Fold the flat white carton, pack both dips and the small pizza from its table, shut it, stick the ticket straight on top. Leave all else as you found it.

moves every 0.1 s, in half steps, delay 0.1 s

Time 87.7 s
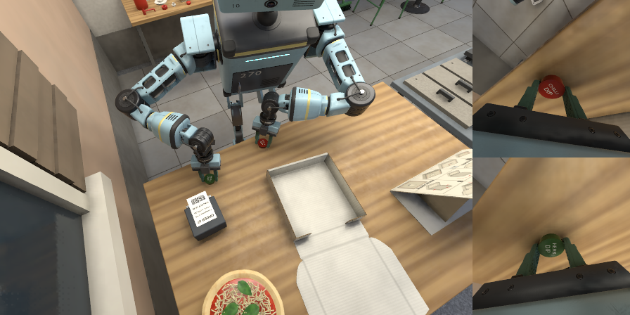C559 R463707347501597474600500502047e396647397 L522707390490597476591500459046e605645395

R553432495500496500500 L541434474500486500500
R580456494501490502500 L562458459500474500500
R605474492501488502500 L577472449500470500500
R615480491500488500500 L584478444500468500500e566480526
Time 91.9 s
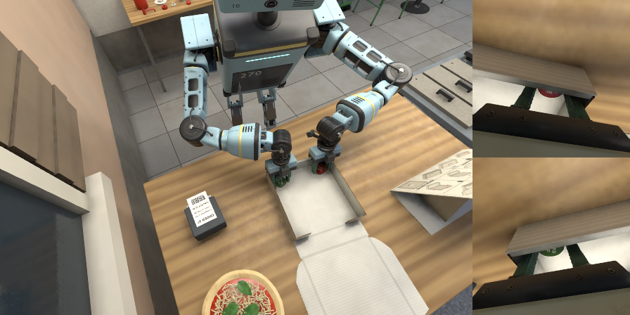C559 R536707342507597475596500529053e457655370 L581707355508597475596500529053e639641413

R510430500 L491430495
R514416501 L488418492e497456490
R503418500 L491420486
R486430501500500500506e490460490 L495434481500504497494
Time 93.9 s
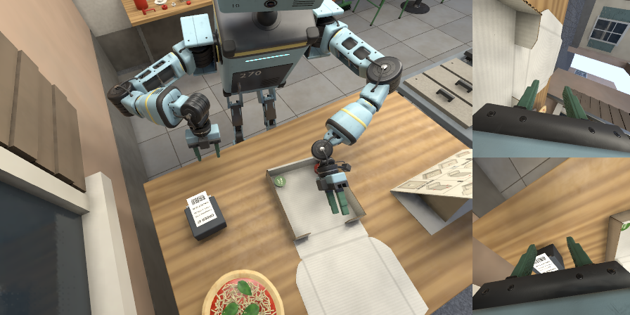C559 R467673353504598480598500520060e396636393 L579683299519535408507406466047e617625397

L500502500499502498500
hold
hold
B502496496
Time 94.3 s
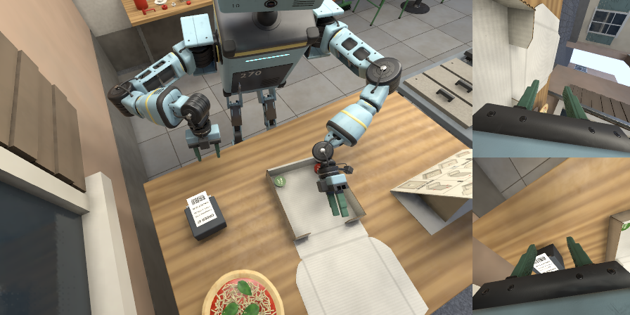C559 R467673353504598480598500520060e396636393 L579683299518534408506406467047e617625397

B505490488
B508482479
B510476471
B512471465
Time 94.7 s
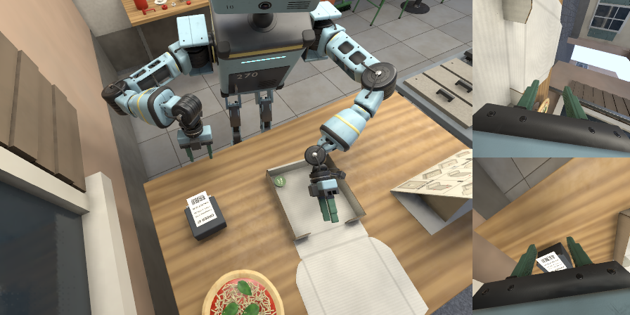C559 R454673352503598480599500514060e386636396 L563683291513534407505406466047e606625387

B513468461
B514466460
B513466460
B512468462
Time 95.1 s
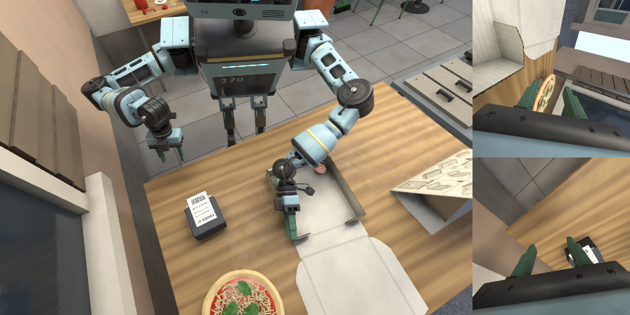C559 R426674352501598480600500502060e364636404 L528683279502534406500406466047e582625369

B511472467
B510478473
B507484480
B504491489
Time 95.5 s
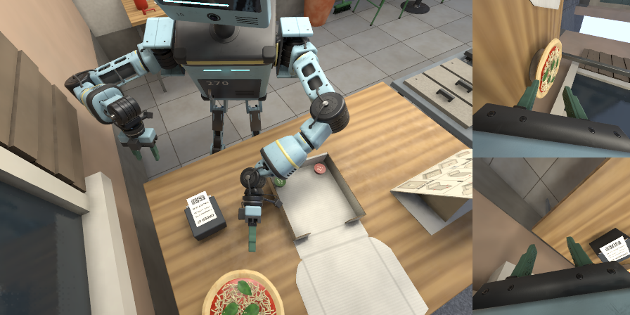C559 R407674354499598480600500494060e349636411 L501683273494534406497406466047e563625358

hold
hold
hold
hold
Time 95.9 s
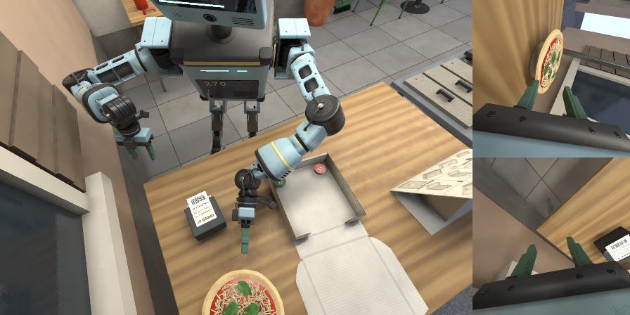C559 R406673354499598480600500493060e348636412 L500683273493534406497406466047e562625357

hold
hold
hold
L503536487490500500500
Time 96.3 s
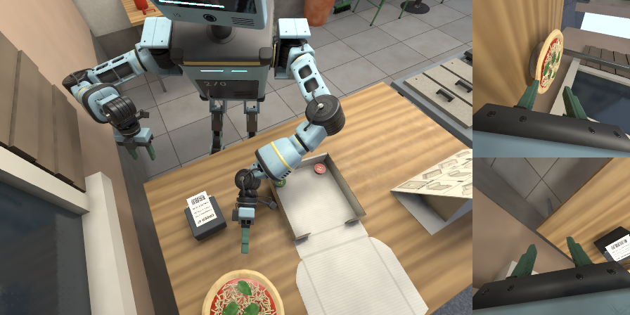C559 R406673354499598480600500493060e348636412 L500683273493534406497406466047e562625357

L502570475481498502500
L500578466480498501500
L498554460480500501500e454566504
L497530456
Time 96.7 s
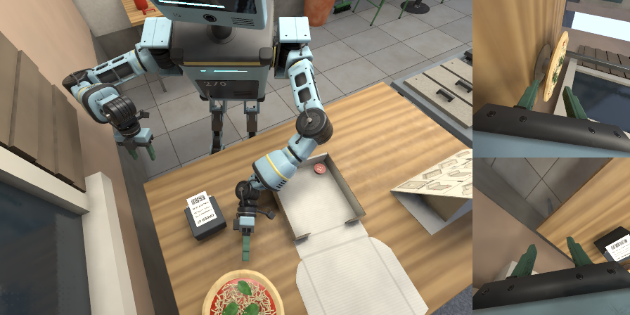C559 R406673354499598480600500493060e348636412 L500696266494521402498402479047e555641358

L496512454494500502500
L496506451496500501500
L496506454497500500497
L497498471497500500500
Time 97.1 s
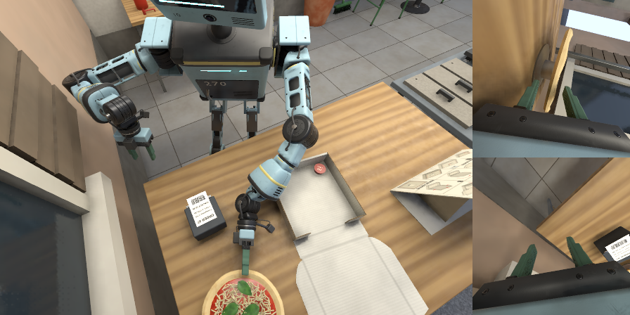C559 R406673354499598480600500493060e348636412 L499699255493517402499402483047e546647359

L498494491494500499497
L500492500493500501500
L500490500491500502500
L500492500493500501497
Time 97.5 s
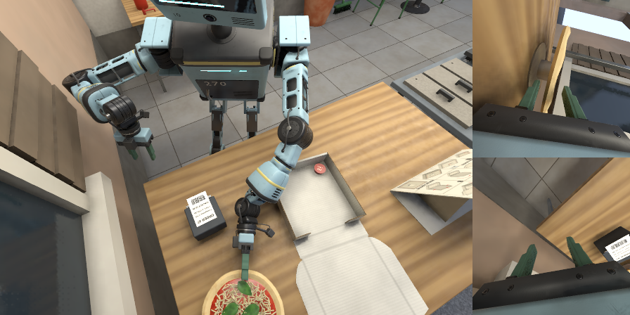C559 R406673354499598480600500493060e348636412 L499697254493512401500401488044e544649359

hold
L500500500500500500497
L500500500
L500500500500500500497
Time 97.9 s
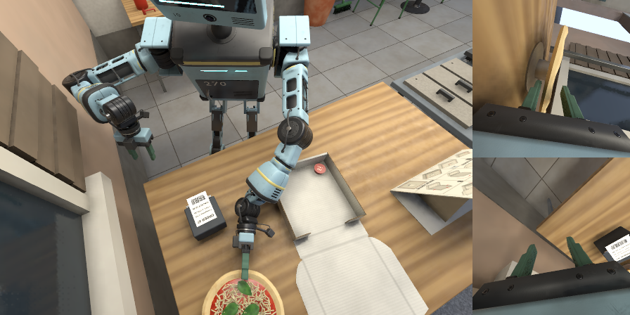C559 R406673354499598480600500493060e348636412 L499697254493511401499401489038e544649359

hold
L500500500500500500497
hold
L500500500500500500497
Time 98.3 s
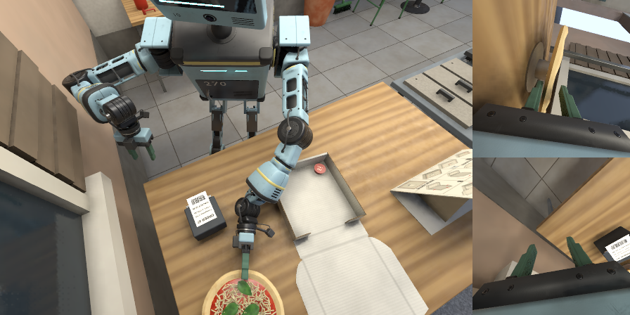C559 R406673354499598480600500493060e348636412 L499697254493511401499401489032e544649359

hold
L500500500500500500497
hold
L500498500500500500497
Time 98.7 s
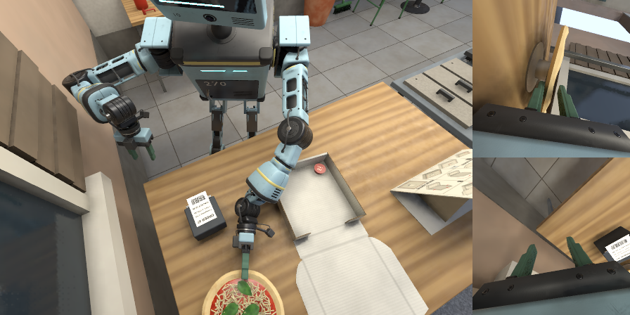C559 R406673354499598480600500493060e348636412 L499697254493511401499401489026e544649359

hold
L500498500500500500497
hold
L500500500500500500497
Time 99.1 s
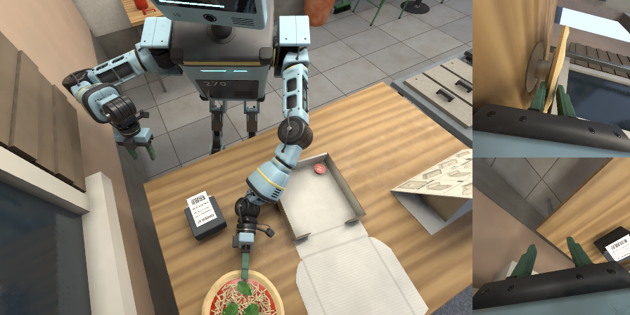C559 R406673354499598480600500493060e348636412 L499696254493511401499401489021e545649359

hold
L500500500500500500497
hold
L500500500500500500497
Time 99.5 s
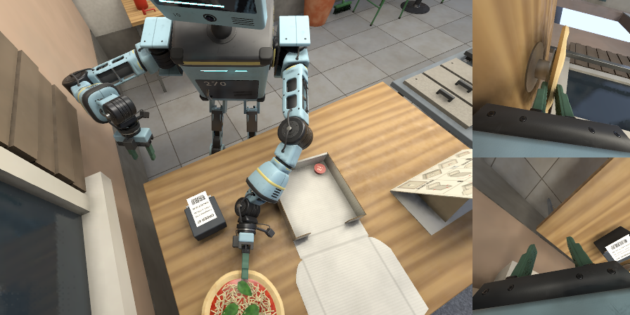C559 R406673354499598480600500493060e348636412 L499696254493511401499401489014e545649359

hold
L500500500500500500497
L500500500500500500497
L500500500500500500497
L500500500501500502497
L500502500501500502497
L500502500500500500497
L500500500502500499497
L500500500502500499497
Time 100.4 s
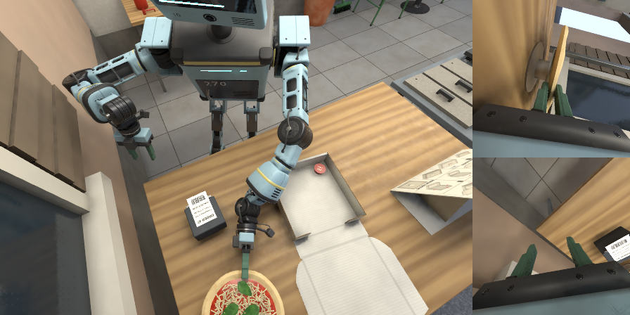C559 R406673354499598480600500493060e348636412 L499696254493511401499401490014e545649359

L500500500501500502497
L500502500501500502497
R504500492500500500460 L500498500500500500497
R522504454498504494460 L500484500494500499497
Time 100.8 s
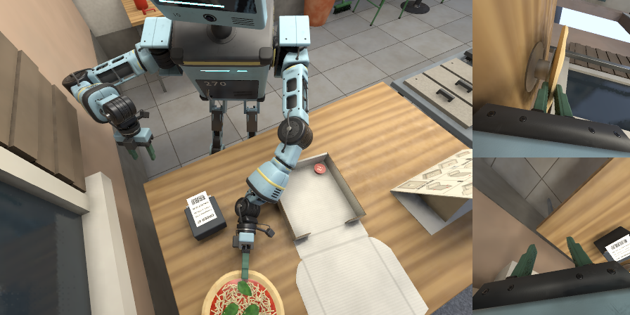C559 R406673354499598480600500493060e348636411 L499696254493511401500401489013e545649359

R541510412494510489460 L500468500488500502497
R552512393493512488460 L501450507486500501497e516470492
R552512390493512488469 L501436520487500500500
R552510390491512486500 L498444548492502499500
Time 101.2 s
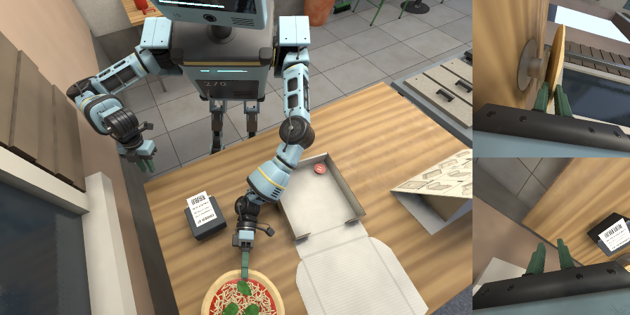C559 R414676335504597476599492487010e358641396 L499689256493503400500400497013e549643358

R553510391491512486500e562508436 L494462575497506500500
R552510390491510486500 L493476592498506501500
R549510395493510488500 L492482600500506500500e548468502
R530508436 L490488607500506500500e541474503
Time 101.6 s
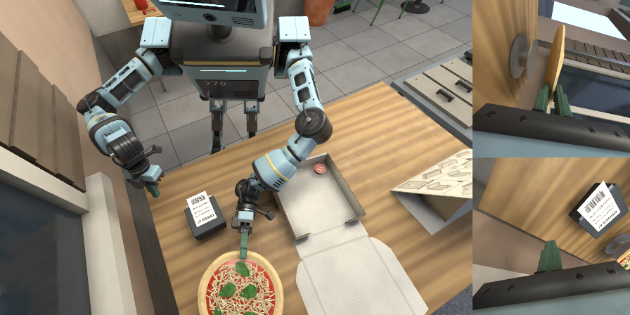C559 R425678312512595471596482480000e372643383 L498682272490503401500400497013e560635358

R511502478496504498500 L492484607500506500500e537480504
L491484609500508500500e529484504
L491486609500508500500e525492505
L491486606500506500500e515492503
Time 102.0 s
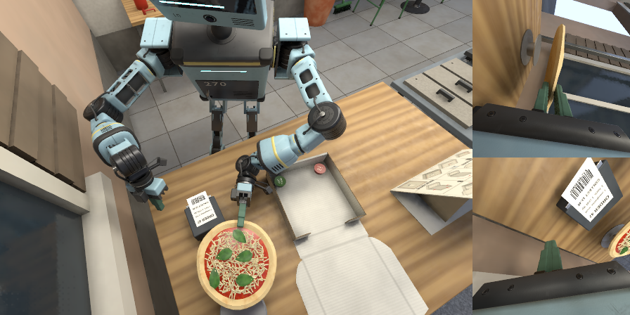C559 R428678307513594469595480477000e374643382 L496679296485505401499400496013e567631359

L491488606500506500500e510498502
L490486607500508500500
R500498500 L490488601500506500500e511526504
L495492563500504500500e509530505
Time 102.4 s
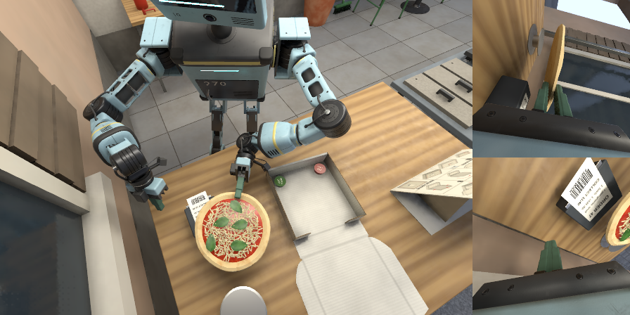C559 R428678307513594468595480477000e374643382 L494676319480506402499400494013e570633359

hold
hold
hold
hold
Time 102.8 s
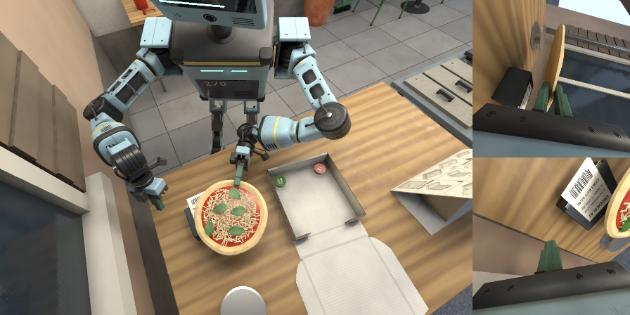C559 R428678306513594469595480477000e374643382 L493676324479507402499400493013e571634360

L498498501497500500500
hold
R501500502 L500500500
hold
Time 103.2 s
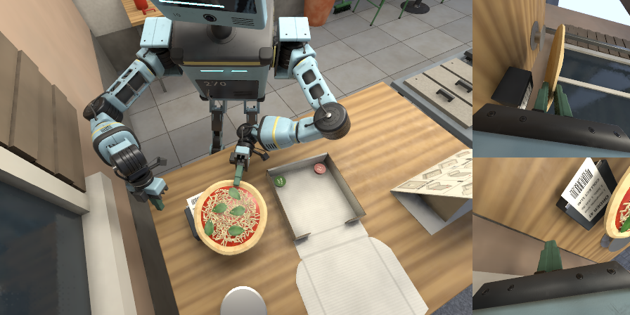C559 R428678307513594468595480477000e374643382 L493676324479507402498400494013e570635360

hold
hold
B501501504
B504501514
B508502528
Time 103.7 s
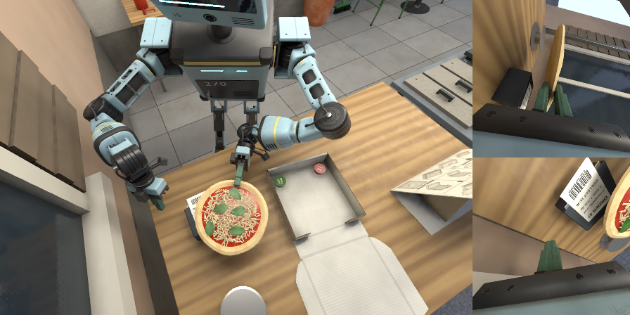C559 R431678305513594469596480479000e376643380 L496676323481507402498400494013e572635360

B512504542
B515506555
B517507564
B519507570
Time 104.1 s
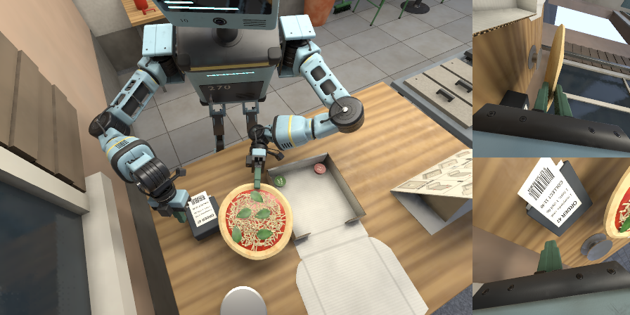C559 R458678292518594471598480494000e392643357 L519676320496507400499400493013e589635369

B520507573
B520508572
B519507568
B517506561
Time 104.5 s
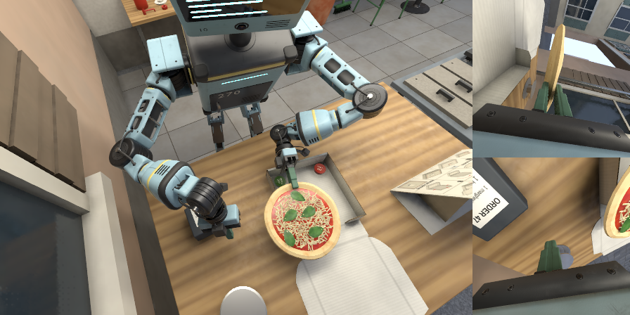C559 R498679281524594476597480515000e419643331 L551676321517507402501400493013e609635384

L498496501497500500500 B514505552
B510504539
B506503525
B503501510
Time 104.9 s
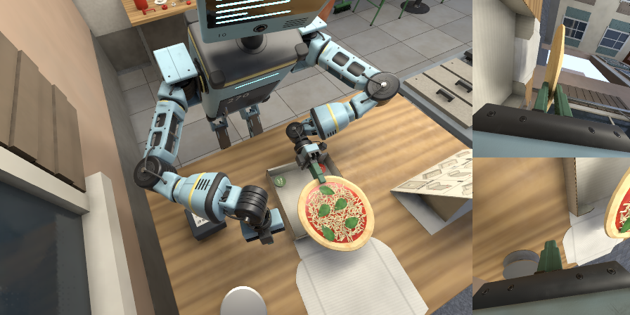C559 R521679279526594479594480527000e437643319 L570676326529507405502400494013e619635395

L498498501
hold
hold
hold
